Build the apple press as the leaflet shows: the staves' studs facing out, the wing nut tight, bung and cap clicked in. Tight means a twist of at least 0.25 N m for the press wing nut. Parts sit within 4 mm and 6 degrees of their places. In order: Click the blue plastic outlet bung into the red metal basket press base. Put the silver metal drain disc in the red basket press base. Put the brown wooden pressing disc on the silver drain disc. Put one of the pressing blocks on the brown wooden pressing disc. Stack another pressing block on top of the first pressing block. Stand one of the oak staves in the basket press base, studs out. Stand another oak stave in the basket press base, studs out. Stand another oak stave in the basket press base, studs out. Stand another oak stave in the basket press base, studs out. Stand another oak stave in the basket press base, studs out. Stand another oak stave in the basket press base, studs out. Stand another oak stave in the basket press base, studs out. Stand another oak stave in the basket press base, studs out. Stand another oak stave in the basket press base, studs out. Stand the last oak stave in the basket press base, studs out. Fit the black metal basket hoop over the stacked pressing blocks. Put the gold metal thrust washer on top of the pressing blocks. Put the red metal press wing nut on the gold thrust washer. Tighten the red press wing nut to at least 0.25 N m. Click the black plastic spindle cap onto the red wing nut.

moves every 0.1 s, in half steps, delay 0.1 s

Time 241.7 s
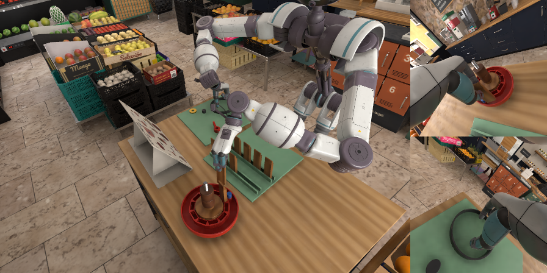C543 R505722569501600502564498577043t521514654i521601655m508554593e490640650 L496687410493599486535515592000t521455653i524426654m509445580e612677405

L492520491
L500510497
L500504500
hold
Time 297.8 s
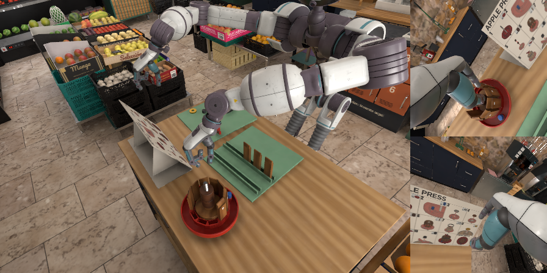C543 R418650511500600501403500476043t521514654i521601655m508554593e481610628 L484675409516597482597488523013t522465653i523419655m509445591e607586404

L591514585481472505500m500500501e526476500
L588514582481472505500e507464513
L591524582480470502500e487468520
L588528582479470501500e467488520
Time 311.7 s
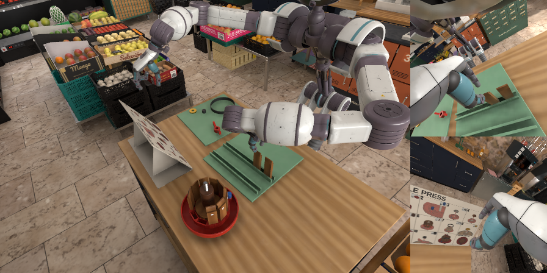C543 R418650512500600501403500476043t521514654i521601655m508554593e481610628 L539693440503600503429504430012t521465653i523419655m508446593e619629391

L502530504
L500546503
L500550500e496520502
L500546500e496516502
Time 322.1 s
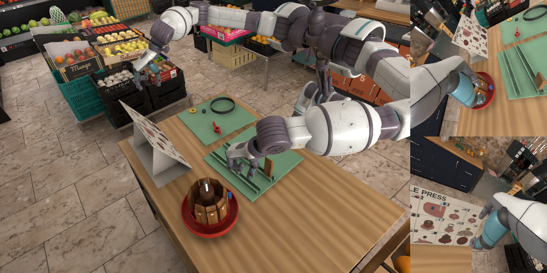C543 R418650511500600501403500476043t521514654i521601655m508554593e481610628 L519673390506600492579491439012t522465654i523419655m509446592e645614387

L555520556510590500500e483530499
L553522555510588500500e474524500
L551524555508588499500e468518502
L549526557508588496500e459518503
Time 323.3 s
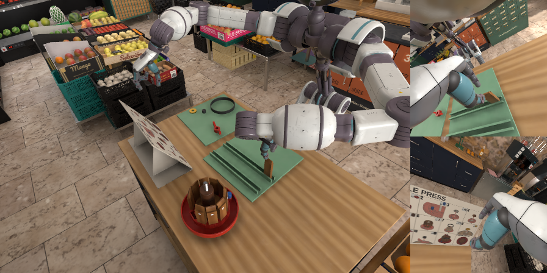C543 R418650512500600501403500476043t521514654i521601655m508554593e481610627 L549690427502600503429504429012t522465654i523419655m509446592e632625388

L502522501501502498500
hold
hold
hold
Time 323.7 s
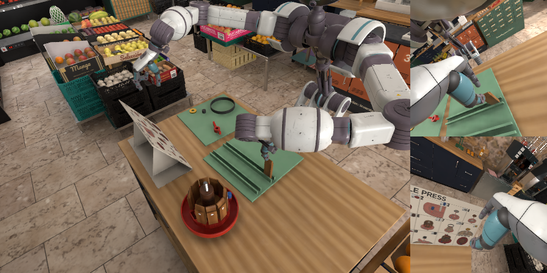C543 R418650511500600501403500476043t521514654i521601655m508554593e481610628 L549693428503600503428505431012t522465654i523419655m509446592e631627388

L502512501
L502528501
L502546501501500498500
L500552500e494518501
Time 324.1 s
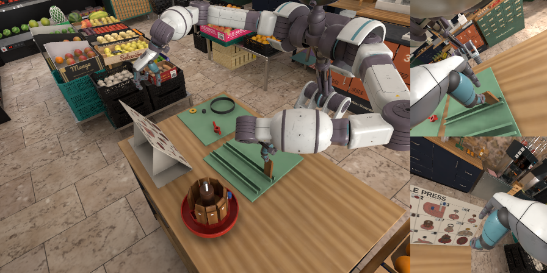C543 R418650512500600501403500476043t521514654i521601655m508554593e481610628 L550697428503600503428505431012t522465654i523419655m509446592e631629388

L500546500e497512500
L500530500
L500514500
hold
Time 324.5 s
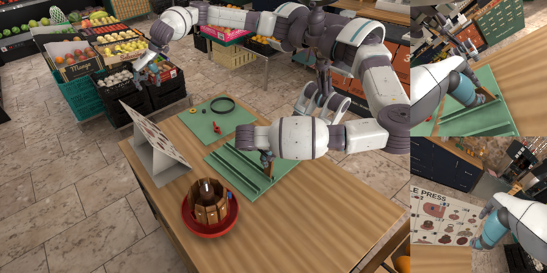C543 R418650511500600501403500476043t521514654i521601655m508554593e481610628 L550705428504600504428506431012t522465654i523419655m509446592e630632388

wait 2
Lt500497500i500502500
Lt499494500i500505500
hold
Lt500494500i501505500
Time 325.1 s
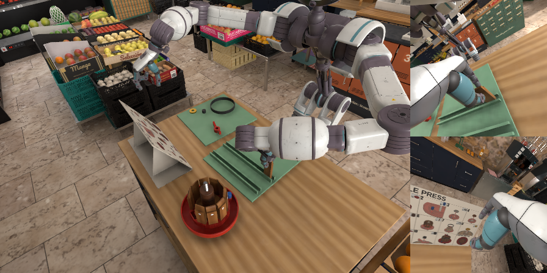C543 R418650512500600501403500476043t521514654i521601655m508554593e481610628 L550706428504600504428505431009t522462654i523421655m509446592e630632388

Lt500494500i501505500
Lt500494500i500505500
Lt500498499i500501499
Lt501494498i501506498m500500499
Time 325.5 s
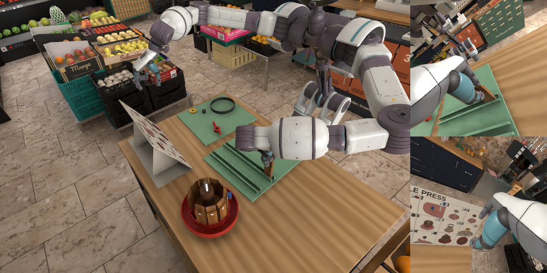C543 R418650512500600501403500476043t521514654i521601655m508554593e481610628 L550705428504600504428505431001t521457654i524426655m509446592e630632388

Lt501488496i502512496m500500496
Lt501485495i502515495
L502498501m500500496
L502484501t502485495m500500496
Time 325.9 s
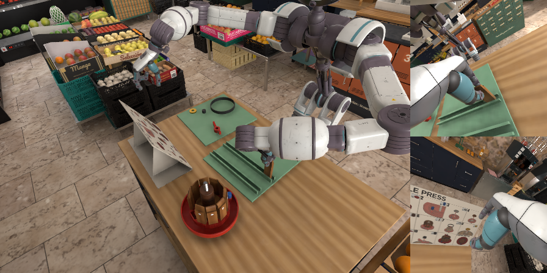C543 R418650511500600501403500476043t521514654i521601655m508554593e481610628 L550706428504600504428505431000t521456653i524427655m509446589e630632388

L501464498500498500500m500500496
L499430494500492500500m500500496
L498404486500480500500m500500496e522458495
L494392469497456500500e542452492
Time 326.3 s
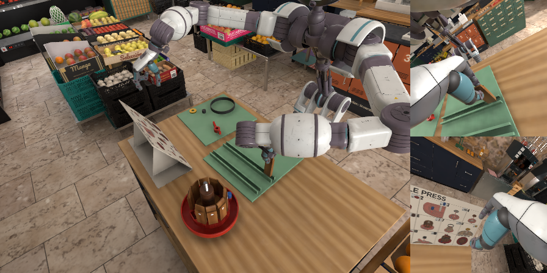C543 R418650511500600501403500476043t521514654i521601655m508554593e481610628 L550698428504600504430505429000t521455653i524427655m509446585e631630388

L489398453496434502500m500500496e560458491
L481408440498420503500e567468492
L475418432498416503500e561474494
L464430426496414502500m500499498e551476497
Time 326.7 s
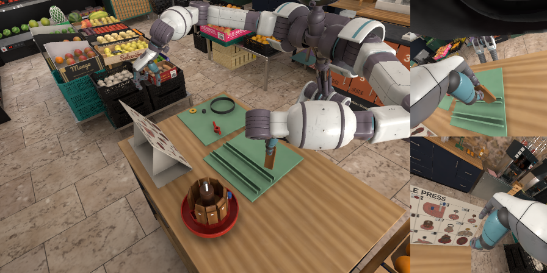C543 R418650512500600501403500476043t521514654i521601655m508554593e481610628 L547677419501600502464502407000t521455653i524427655m509446580e642621387

L453434424496414502500e541474499
L444444425496414502500e526476500
L436452426496414502500e522476502
L430460427494414501500e506476502
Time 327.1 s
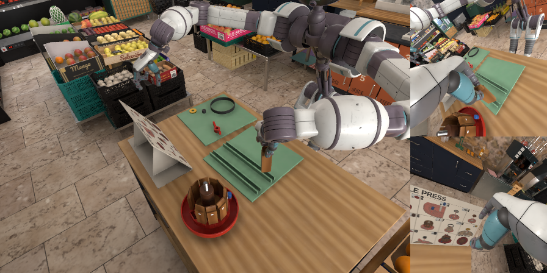C543 R418650511500600501403500476043t521514654i521601655m508554593e481610628 L538663404501600500524500403000t521455653i524427655m509445578e650616386

L425462428494414501500e498474503
L419472431494414501500e486470504
L412478433493414499500
L406480439493414499500
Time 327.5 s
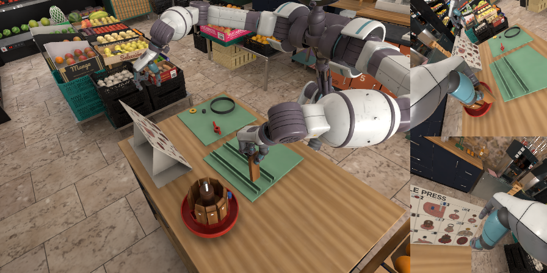C543 R418651512500600501403500476043t521514654i521601655m508554593e481610627 L524656388503600498576496435000t521455653i524427655m509445578e648610387

L403488442494414498500e449462513
L401492445496414499500e440452519
L398496448494414498500e421448526
L396502454494414498500e406454533
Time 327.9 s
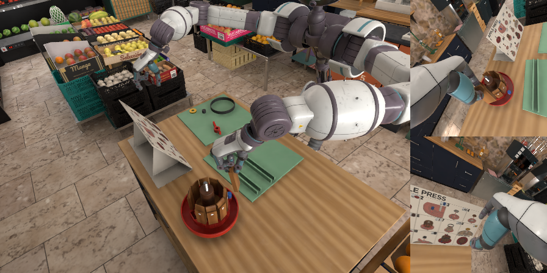C543 R418650511500600501403500476043t521514654i521601655m508554593e481610628 L505652376507600500599493490000t521455653i524427655m509445578e637602390

L394508457495416496500e387458543
L387514462494426498500e371474551
L381520467496442499500e361494561
L379536479496468499500
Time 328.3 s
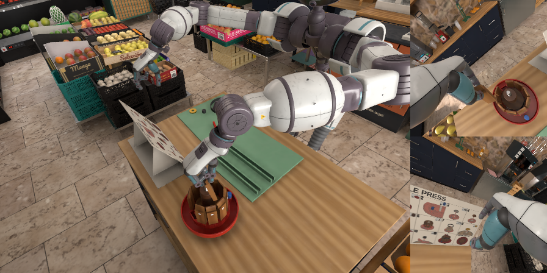C543 R418650512500600501403500476043t521514654i521601655m508554593e481610628 L483652366510599505588489546000t521455653i524427655m509445578e614594398

L385550488
L407566508494498501500
L437580525
L482596536e490528500
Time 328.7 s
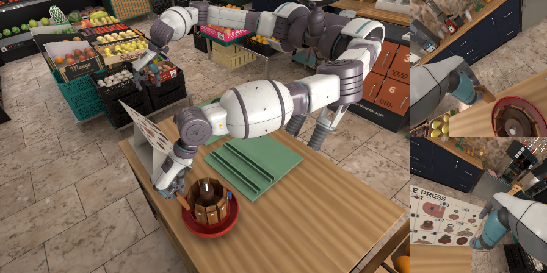C543 R418651512500600501403500476043t521514654i521601655m508554593e481610628 L461662364510599506580489559000t521455653i524427655m509445578e586603410

L513604541e526518477
L528602532e535516472
L524594521e525524479
L513568510
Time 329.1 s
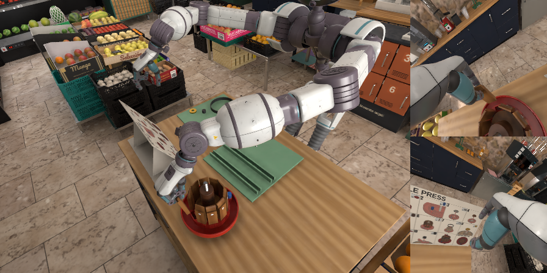C543 R418650512500600501403500476043t521514654i521601655m508554593e481610628 L460681371509599504580490559000t521455653i524427655m509445578e588608408

L502544504
L499520502
hold
hold
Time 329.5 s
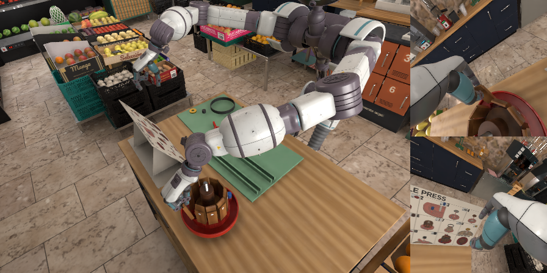C543 R418651511500600501403500476043t521514654i521601655m508554593e481610628 L462692372509599504580490559000t521455653i524427655m509445578e589612406

hold
hold
L503500502
L506500505
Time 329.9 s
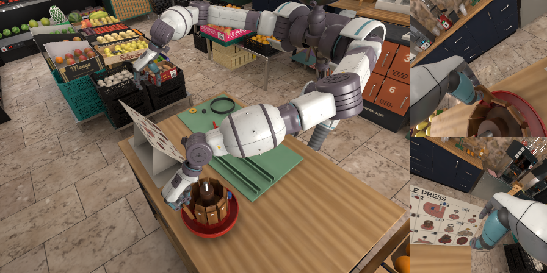C543 R418650512500600501403500476043t521514654i521601655m508554593e481610628 L462692372509600504580490559000t521455653i524427655m509445578e589612406

L511500506
L511500506
L511500506
L509500505500502500500
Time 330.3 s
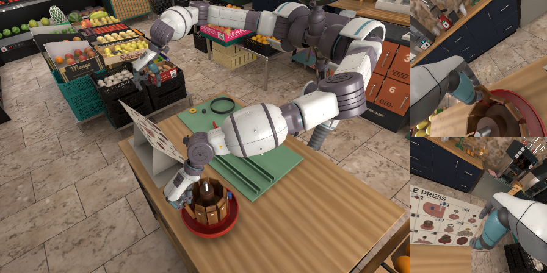C543 R418650512500600501403500476043t521514654i521601655m508554593e481610628 L464692374509600504580490559000t521455653i524427655m509445578e591611405

L505504504
L502508501
L500510500
L500510500
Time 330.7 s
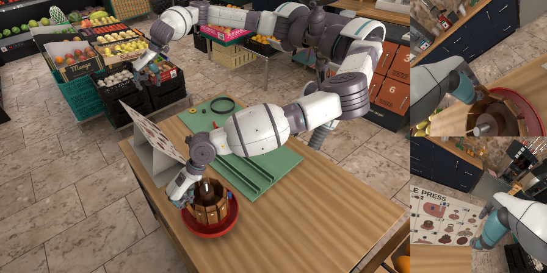C543 R418650512500600501403500476043t521514654i521601655m508554593e481610628 L465693374509600504581490558000t521455653i524427655m509445578e593611404

L500510500
L500512500
L502510501
L503508502502500497500
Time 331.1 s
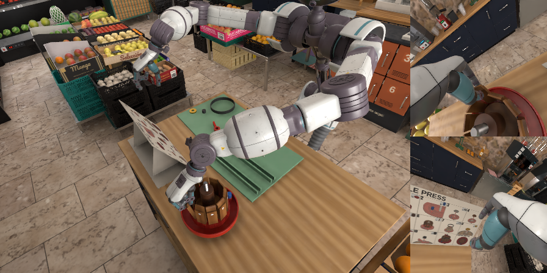C543 R418650512500600501403500476043t521514654i521601655m508554593e481610628 L465695374509600504581490558000t521455653i524427655m509445578e592612404

L506506502505500494500e493500505
L506506505506500492500
L506504505506500492500
L506504505506500492500
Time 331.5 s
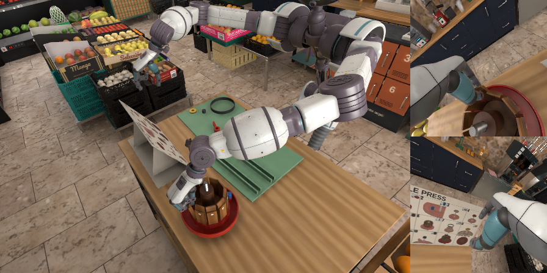C543 R418650511500600501403500476043t521514654i521601655m508554593e481610628 L466696375512599507581486558000t521456653i524427654m509445578e591612405

L506506502505500494500
L506508502503500492500
L506510502503500492500
L505510504504500495500
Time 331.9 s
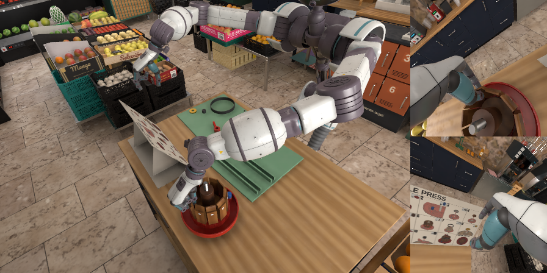C543 R418650511500600501403500476043t521514654i521601655m508554593e481610628 L467698376517598510580481557000t521457653i524428654m509445578e590614406

L505510504504500495500
L506510502504500495500
hold
hold
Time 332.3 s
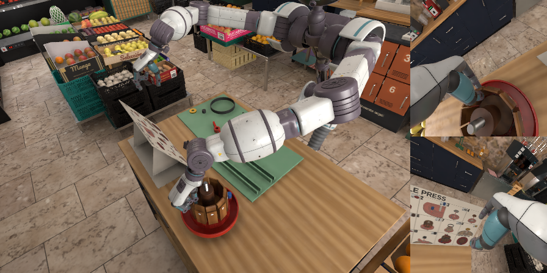C543 R418650512500600501403500476043t521514654i521601655m508554593e481610628 L468699376520597512579477557000t521457654i524428654m509445578e589615406

hold
Ri500501500
Rt500493500i500510498m500502505
Rt500475498i502529493m498515527
Rt500456490i506547483m497557547
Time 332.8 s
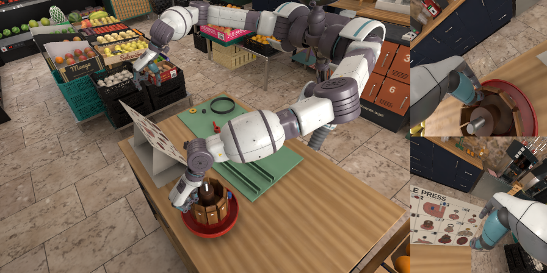C543 R418650512500600501403500476049t521511654i521606654m508555596e481610628 L468700376520597512579477557000t521457654i524428654m509445578e589616406

Rt499453482i508545480m497588537
Rt498467481i506528485m499590511 Lt503483495i502512497
Rt499482486i504515490
Rt501492491m501524491
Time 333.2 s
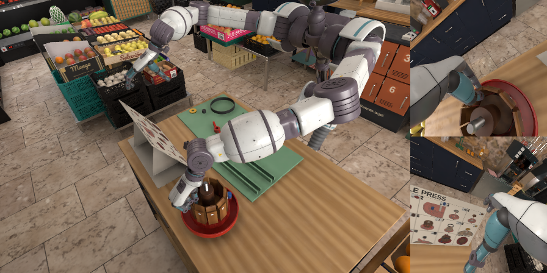C543 R418650512500600501403500476119t520461636i529655634m505647638e481610628 L468699376520597512579477557001t521457654i524428654m509445578e589616406

Ri501504497
hold
Rm500501499
R503500500t500502501i500497503m500498502 Lt502488496i501510497
R513508503t500501500i500498501m500499500 Lt501496499i501503499
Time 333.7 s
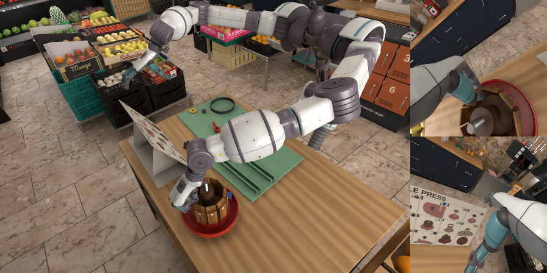C543 R418650512500600501403500476119t521455630i530660631m506660632e481610628 L468699376520597512579477557001t522457654i524428655m509445578e589615406

R531516506500494500500t500503503i500497502m500498501 L502500501t500501500i500499500
R557532515500476500500t500503501i500498501m500498502 L502498501
R579544522500456500500t500502502m500500501 L500494500i500499500
R590552531500436500500t500505503i500496503m500498501 L500480500t500501500
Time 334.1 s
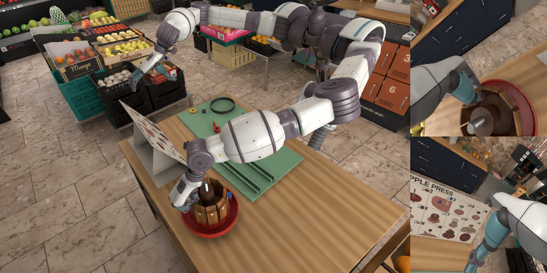C543 R427655513499600501406500465119t521458632i530657633m506658634e482612632 L469700376520597512579476557003t521459654i524426655m509445578e589615406

R592550535498422499500t500501501i500501500m500501500e541532593 L502460501t500503500i499497500
R593550537498416499500i500501500m500499501e545528592 L504442495t500508499i499493499m500501503e504466501
R593550540498416496500e544530580 L511434483i498492499m500501505
R592550542498416496500t500499499e541530568 L533442452499494502500t500504499i499496500m500501510
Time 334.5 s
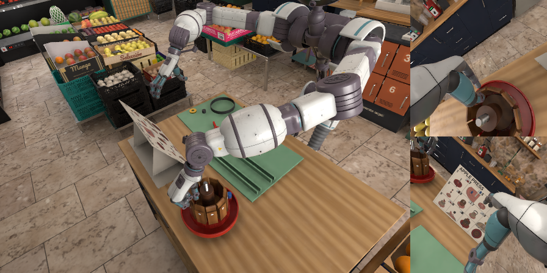C543 R446666521498600501438500421119t521460633i530657634m506658634e490619651 L469691376520597512579476557010t521463653i524421654m509445580e589612406

R588550544498416496500e536526554 L558458423498488503500m500500510
R586548542500414497500 L582468412496482505500t500499501m500500506
R587550545500414497500 L596474417497480508500t500499500m500501504
R584554551501416496500 L610484429494478508500t500499500m499500503e611476453
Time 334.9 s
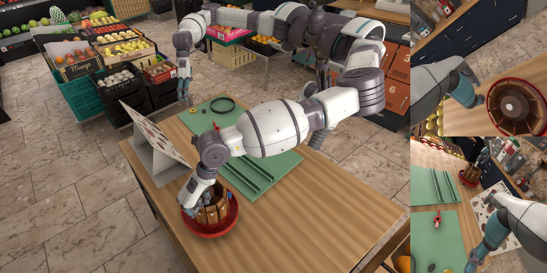C543 R464676530498600500495500400119t521460633i530657634m506657635e498624663 L482682361516598512574480565013t521466653i523419655m509446590e600606401

R580554553501416496500 L614486437494478508500e618470460
R577554558501416496500 L618488448492478507500
R574556558501414496500e500510500 L621498456493478505500
R571560559502414497500e495508493 L625506464493478505500e628512471
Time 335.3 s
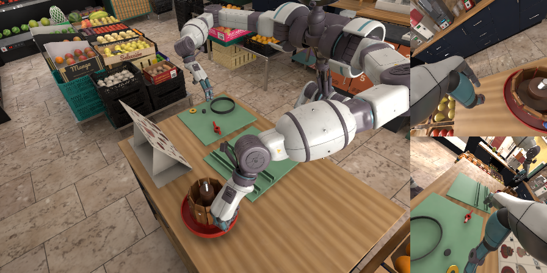C543 R481687542499600499552500415119t521460633i530657634m506657635e501629668 L506679349509599509563488576012t521465653i523419655m508446592e625600393

R569562557502414497500e490512487 L628510471493478505500e631526476
R567568560502414497500e488516486 L630516478493478505500e630526480
R564570561502416497500e485514480 L629518485493478505500e624520491
R557576563504418498500e485518480 L629524495493478502500e622532494
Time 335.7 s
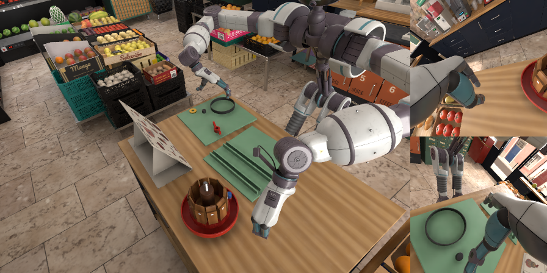C543 R495700554500600498592499460119t521460633i530657634m506657635e501631667 L532682344503600504551495586012t521465653i523419655m508446592e652604388

R552578564504424498500e488522483 L626526502493478502500e620550503
R543578555504444498500e495520491 L613530505494484501500
R532572543504468498500 L596530507497490500500
R517556524 L568522508
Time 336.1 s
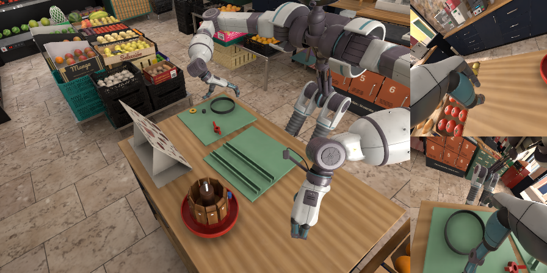C543 R505716566502600499600498506119t521460633i530657634m506657635e499635665 L556687344500600500539500592012t521465653i523419655m508446592e678612389

R505540509503496500500 L541516507501498498500
R499520502 L516508502
hold
L500502500
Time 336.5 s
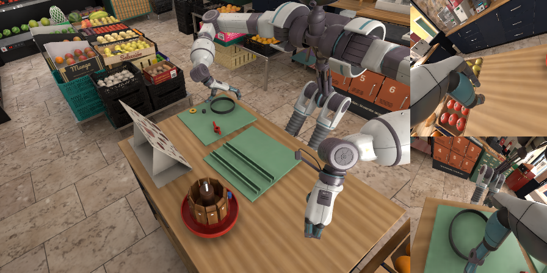C543 R506722569502600501600498509119t521460633i530657634m506657635e499637665 L564690346499600500538500593012t521465653i523419655m508446592e687616391

hold
hold
hold
hold
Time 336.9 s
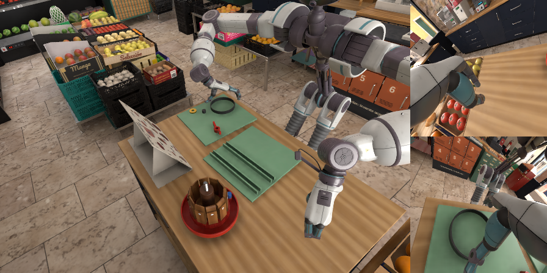C543 R506722569502600501600498509119t521460633i530657634m506657635e499637665 L564690346500600500538500593012t521465653i523419655m508446592e687616391

hold
R500498500
hold
hold
hold
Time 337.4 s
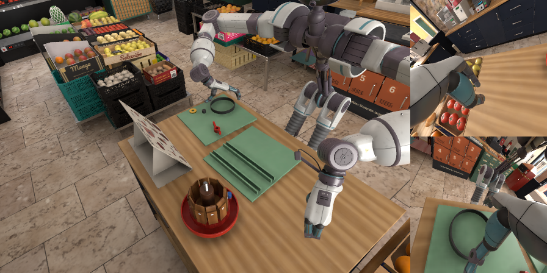C543 R506722569502600501600498509119t521460633i530657634m506657635e499637665 L564690346500600500538500593012t521465653i523419655m508446592e687616391

R502518501
R500532503
R500538503
R500532500
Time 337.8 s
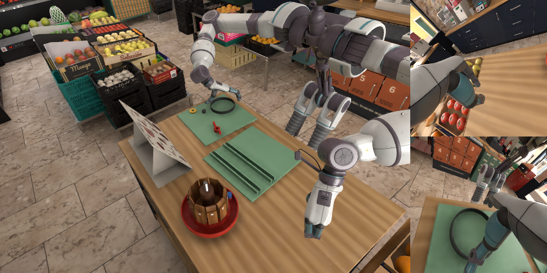C543 R506725569502600501600498509119t521460633i530657634m506657635e499638664 L564690346500600500538500593012t521465653i523419655m508446592e687616391

R500520500
hold
hold
Rt500501501i500498502m500499502
